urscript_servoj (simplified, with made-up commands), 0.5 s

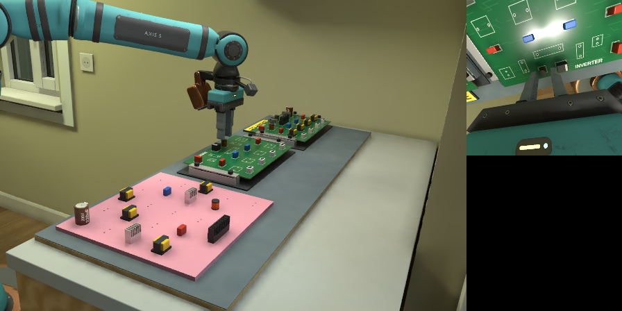R joints -35 7 92 0 81 -133, 607 389 74, 0 0 -100, -20 -98 0, 26. Camera 975 -674 409, -29 90 -33, 95 32 5
servoj([-0.6189, 0.1245, 1.6073, -0.0008, 1.4080, -2.3260])
rq_move(194)

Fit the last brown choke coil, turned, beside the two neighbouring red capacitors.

servoj([-0.5015, 0.0891, 1.6469, 0.0019, 1.4055, -1.7288])
